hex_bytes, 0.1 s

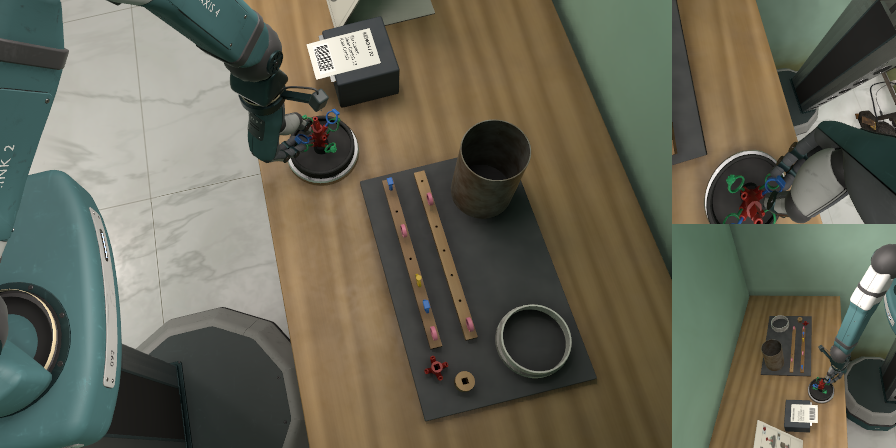R -129 854 473, 40 83 38, -59 55 -59, 14, tips 14 27 125, 21 58 126, 4 55 125. Base. Camera 945, -8 93 36, 100 8 0

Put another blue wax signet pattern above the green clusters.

8008107B38007EF7E9BDD7FF7E98007F683B8007F4843800800800800
